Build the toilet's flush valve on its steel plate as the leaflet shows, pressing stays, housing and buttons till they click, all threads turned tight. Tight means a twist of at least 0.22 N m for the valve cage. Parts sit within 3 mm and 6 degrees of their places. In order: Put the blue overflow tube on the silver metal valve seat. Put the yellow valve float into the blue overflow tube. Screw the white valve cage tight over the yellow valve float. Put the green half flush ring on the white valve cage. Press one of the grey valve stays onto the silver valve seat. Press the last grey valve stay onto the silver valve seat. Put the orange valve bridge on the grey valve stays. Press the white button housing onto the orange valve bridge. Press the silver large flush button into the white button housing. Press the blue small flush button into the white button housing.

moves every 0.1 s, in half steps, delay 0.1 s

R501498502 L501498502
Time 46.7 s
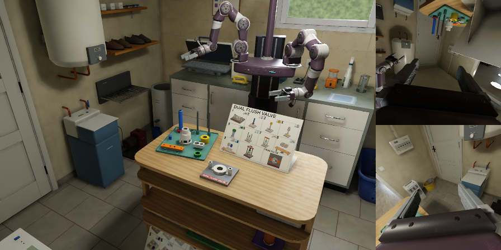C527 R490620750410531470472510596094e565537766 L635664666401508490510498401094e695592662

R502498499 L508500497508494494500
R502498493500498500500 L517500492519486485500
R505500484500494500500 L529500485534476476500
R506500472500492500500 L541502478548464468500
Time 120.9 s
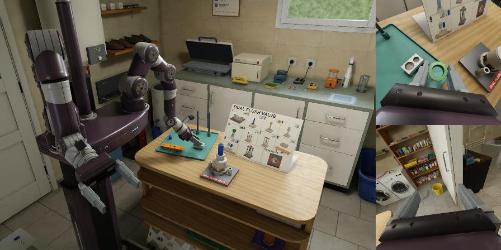C527 R457620381573531439434510426094e403537437 L514703594570570514519501402044e470594583

L540420437499522497500
L550436422498528499500
L554450413498530499500
L556458409498528499500
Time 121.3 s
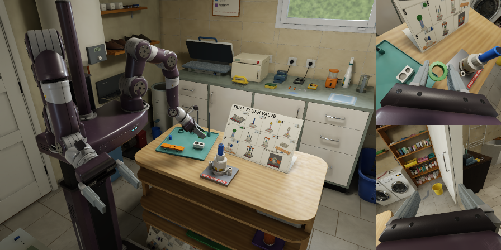C527 R457620381573531439434510426094e403537437 L523685581572569503504501400044e474576572

L555458411498526499500
L553458410498526499500
L553458410501526498500
L552462412501524498500
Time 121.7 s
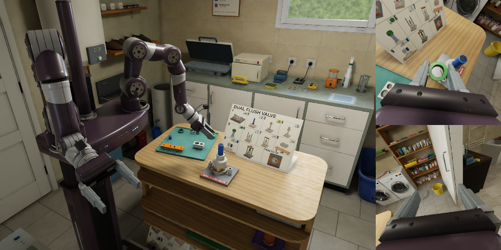C527 R457620381573531439434510426094e403536437 L534677562571570490486500401044e479569560

L549470419498520499500
L534496445498514499500
L517520470
L505522489
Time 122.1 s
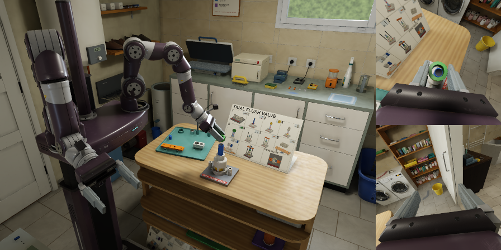C527 R457620381573531439434510426094e403537437 L543674548570569482474501403044e482569554

hold
L497498501
hold
hold
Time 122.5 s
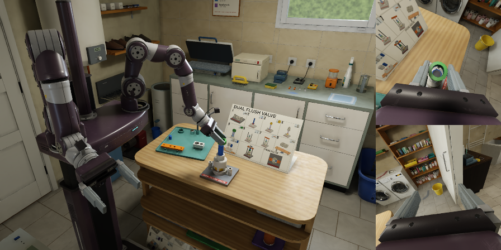C527 R457620381573531439434510426094e403536437 L544676547570569482474501403044e483571554

hold
L499510502
L497522501
L497530501
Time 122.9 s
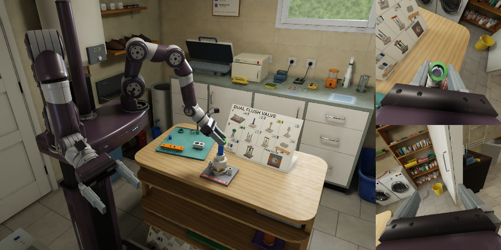C527 R457620381573531439434510426094e403537437 L543678547570569482474501403044e484573554

L497534501
L497546501
L497554501
L497548501
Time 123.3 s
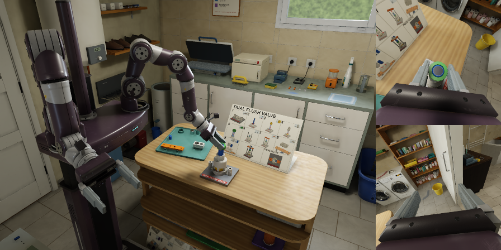C527 R457620381573531439434510426094e403536437 L543687547570569481474500403044e487581555

L497534501
L496516500
hold
hold
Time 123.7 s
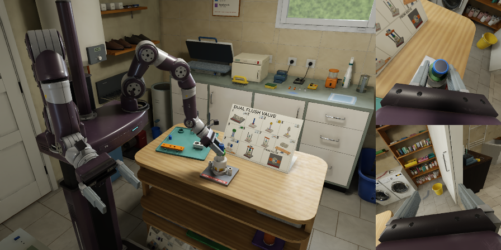C527 R457620381573531439434510426094e403536437 L543693547570569482474500403044e488586555

hold
L500500500500502500510
L500500500500502500509
hold
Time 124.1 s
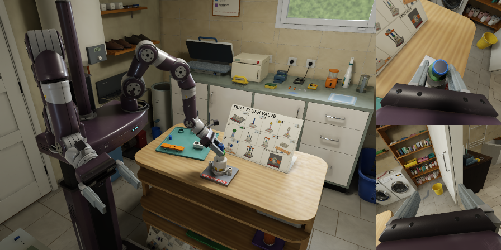C527 R457620381573531439434510426094e403537437 L543693547570569481473501404054e488586555

hold
hold
hold
L497498501
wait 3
L498468499
L498434499
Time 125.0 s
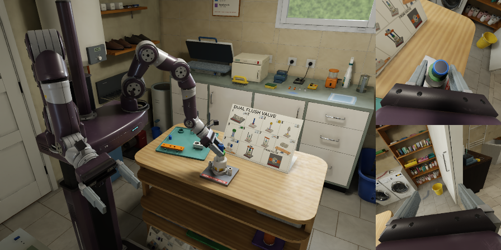C527 R457620381573531439434510426094e403537437 L543693547570569481473501404053e488584555

L500410500
L497406505500498500500
L493430532501492498500
L490464562501484498500
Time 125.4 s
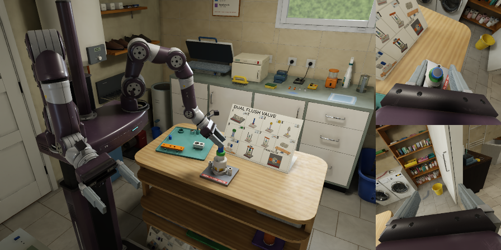C527 R457620381573531439434510426094e403537437 L543677548570569482474501403053e483571554

L486496587498476499500
L484516601498472499483
L479528606499470497500
L478528607502470496500
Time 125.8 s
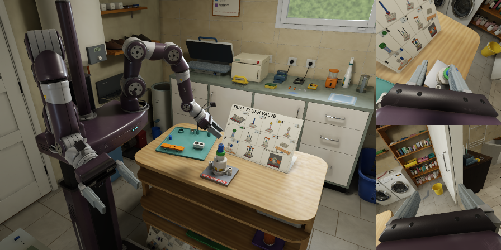C527 R457620381573531439434510426094e403537437 L540675564573568492489500401038e479569561

L477526607501470498500
L477526607501472498500
L477526607501472498500
L478528607501472498500
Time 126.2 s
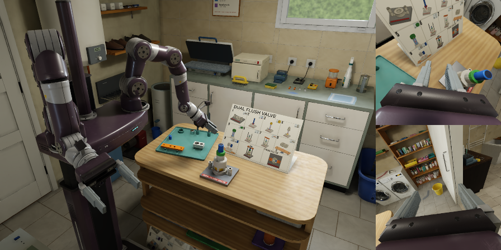C527 R457620381573531439434510426094e403537437 L536681589574567508511500401036e477578575

L478528607503472499500
L477528607504474497500
L475526606504474497500
L476526604501476498500
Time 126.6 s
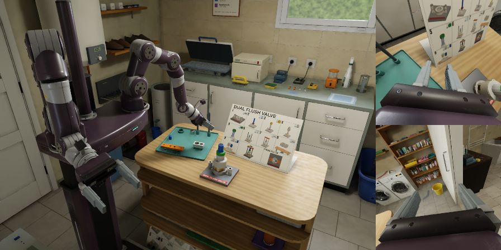C527 R457620381573531439434510426094e403537437 L531688611572566522529500404036e474585584

L477526607501476498500
L477526607503478499500
L476526604503478499500
L476524598503480499500
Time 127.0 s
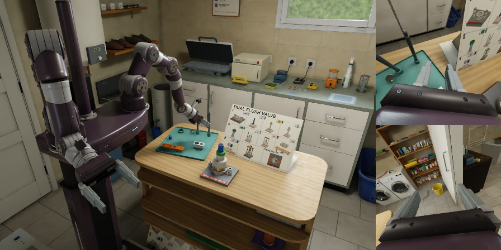C527 R457620381573531439434510426094e403536437 L528693631569565532542500409036e472592592

L481518575503484499500
L485512553503490499500
L491504527
hold
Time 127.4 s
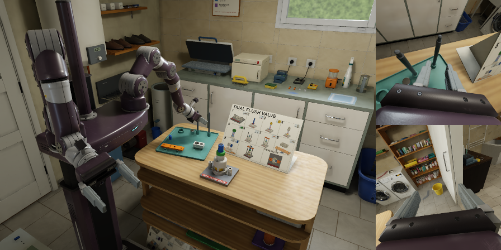C527 R457619381573531439434510426094e403537437 L524698648566564540552500414036e469599598

L500496500500498500500
L500498500
hold
L500500500
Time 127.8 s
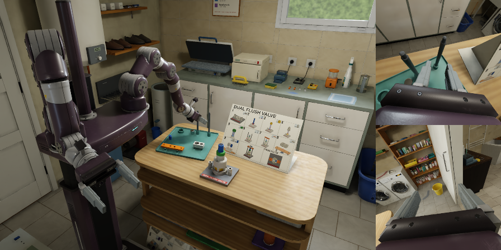C527 R457620381573531439434510426094e403537437 L524697648566564540552500415036e469599598

L513512506
L528526516500498500500
L535532519
L533532519
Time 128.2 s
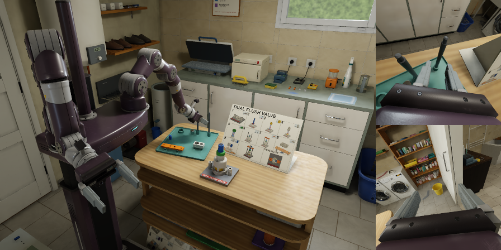C527 R456619381573531439434510426094e403537437 L527700650566564541553500415036e471603599

L524524514
L517516511502500501500
hold
L500500500
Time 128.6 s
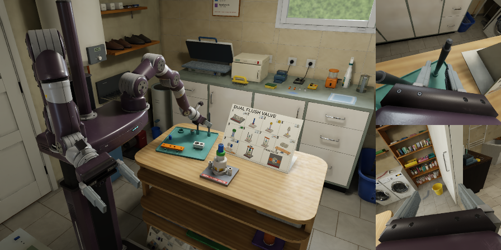C527 R457619381573531439434510426094e403537437 L533706654565564541553500415036e474611599

hold
L498498499500500500464
hold
hold
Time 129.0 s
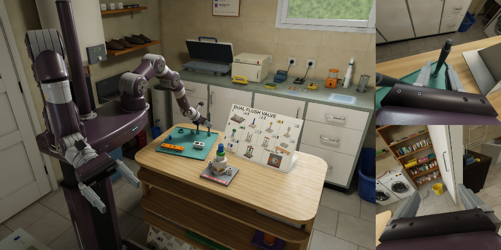C527 R457620381573531439434510426094e403537437 L533706654565564541553501415024e474611599

hold
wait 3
L501468498
L501438498
L498422499
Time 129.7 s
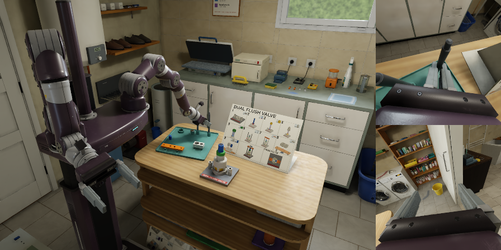C527 R457619381573531439434510426094e403537437 L533704654565564541553501415010e474609599

L499428497500502500500
L503452486505514507500
L505478471512530517500
L507492454517548529500
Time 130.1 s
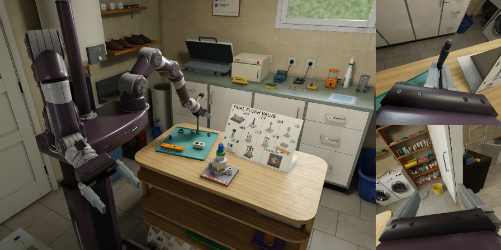C527 R457620381573531439434510426094e403537437 L533691653565565540550503413010e474596598

L509492442523562534500
L509490433527572536500
L508488430528576534500
L506488429527578531500
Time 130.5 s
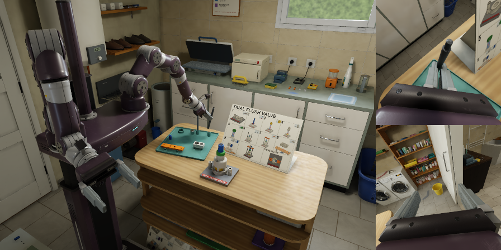C527 R457619381573531439434510426094e403537437 L535690642563574525509525404010e476590597

L506490429526580528500
L505490431525582526500
L506490434526584524500
L505490436525584521500
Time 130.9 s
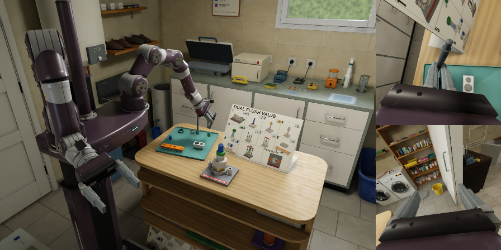C527 R457619381573531439434510426094e403537437 L537688627554584506445541427010e481581594

L503490435525582521500
L503488435526582520500
L504488437527584518500
L502490441530584517500
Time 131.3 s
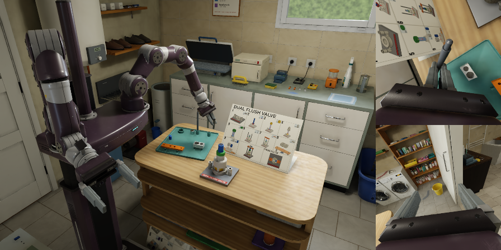C527 R457619381573531439434510426094e403537437 L538686615543590496413540472010e485577591

L501490443530584517500
L502488445530582517500
L502488445530582517500
L503488448530580517500
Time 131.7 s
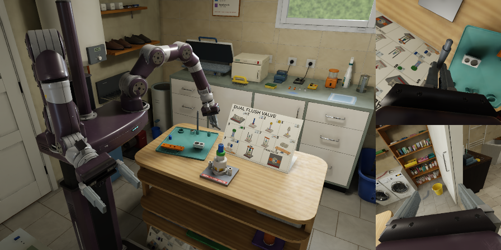C527 R457620381573531439434510426094e403537437 L539684602526596496413526542010e493570582

L503488448531582515500
L502488450529582514500
L504488451529582514500
L506488452529582514500
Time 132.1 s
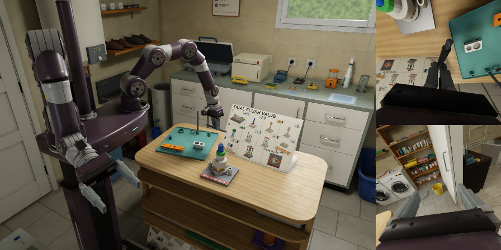C527 R457620381573531439434510426094e403536437 L540682593517598504445506583010e496567574

L508486453530582512500
L507488454532580511500
L508486453532580511500
L508486453532580511500
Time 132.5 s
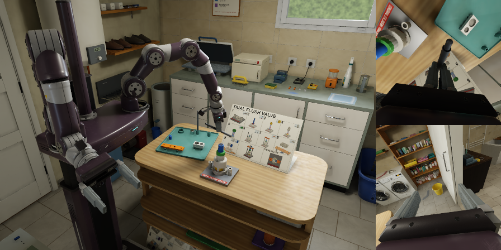C527 R457620381573531439434510426094e403536437 L542680581514597519508480598010e499565559

L510486453534580512500
L511486454534580512500
L512484453535580515500
L512484453537578516500
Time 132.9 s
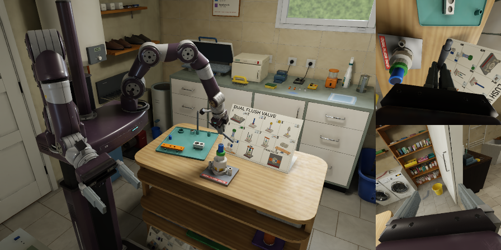C527 R457620381573531439434510426094e403536437 L545677571521592533561462569010e496565548

L513484451538578514500
L515484452539578515500
L513484451539576515500
L513486451541572516500
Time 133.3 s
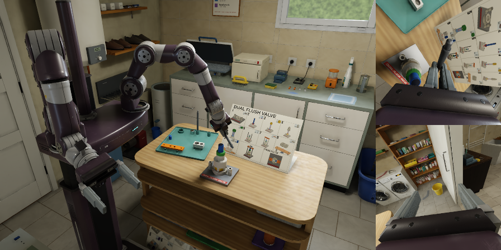C527 R457620381573531439434510426094e403536437 L548674560532584543590459512010e494566537

L513486451544572515500
L514490453548572517500
L513496455549570518500
L512504461550566516500
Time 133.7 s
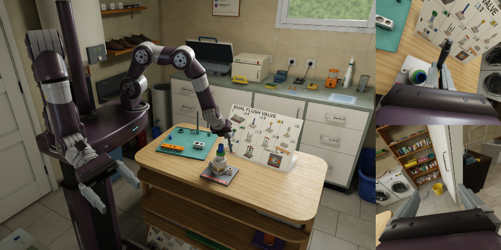C527 R457620381573531439434510426094e403536437 L550672551546575548587473460010e493568530

L510514467547560514500
L507544468530538508500
L505572471
L502576483
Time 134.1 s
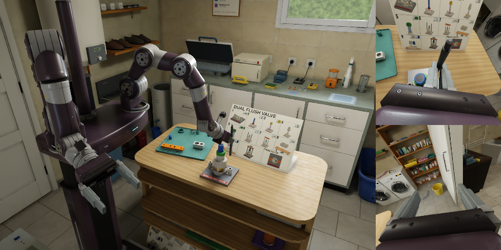C527 R457620381573531439434510426094e403536437 L553677543558564550565499424010e495576523

L498562495498500499500
L497536501
L496512503
hold
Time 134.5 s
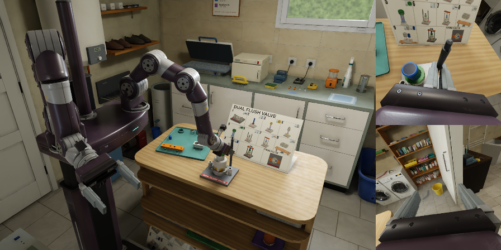C527 R457620381573531439434510426094e403536437 L553690541559564550564500423010e497588520

hold
L495502497
L494504495498500499500
L493508496
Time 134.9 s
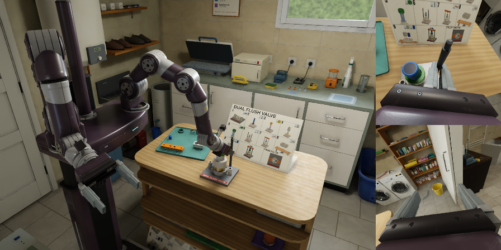C527 R457620381573531439434510426094e403536437 L553690540559564549565499424010e497588520

L496510500
L496514503
L499516502
L497514501
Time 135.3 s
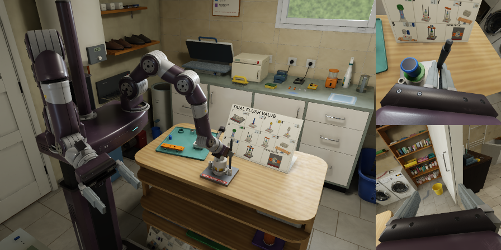C527 R457620381573531439434510426094e403536437 L552692540559564549564499424010e497590520

hold
hold
hold
L498498504
